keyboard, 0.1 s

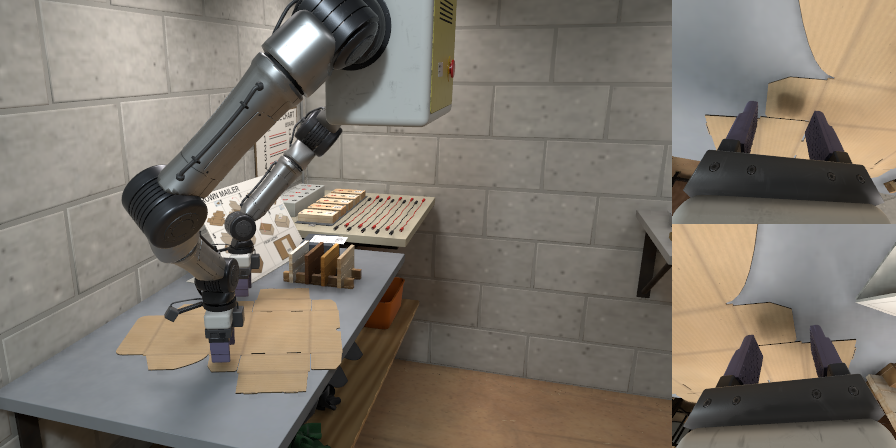R -259 592 1478, 0 100 -6, -3 6 100, 60. L -247 591 1131, 0 100 6, -3 -6 100, 60. Base. Camera 639, 0 27 96, 100 1 0

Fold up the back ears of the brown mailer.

R> f12 s4 L> f12 s1
